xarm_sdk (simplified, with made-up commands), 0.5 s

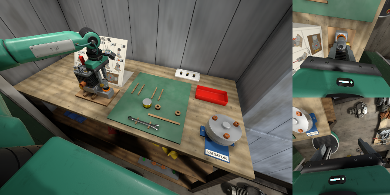R 398 -423 254, 0 0 -100, 0 -100 0, 110. L 525 447 151, 0 1 -100, -100 5 0, 30. Base. Head 22 46. Camera 128 30 548, 64 26 -73, 37 -93 0
right.set_servo_cartesian([397.7, -422.6, 254.2, -180.0, 0.1, 0.0])
right.set_gripper_position(850)
left.set_servo_cartesian([524.8, 447.2, 151.0, -179.9, 0.4, -92.8])
left.set_gripper_position(232)
base.move(0.0, 0.0, 0.0)
head.move(21.8, 46.4)

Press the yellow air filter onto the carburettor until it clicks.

right.set_servo_cartesian([397.2, -422.9, 253.7, -180.0, 0.0, 0.0])
left.set_servo_cartesian([530.2, 354.4, 170.2, -179.8, 0.4, -93.3])
left.set_gripper_position(286)
base.move(-0.1, 0.0, 0.0)
head.move(21.7, 46.4)
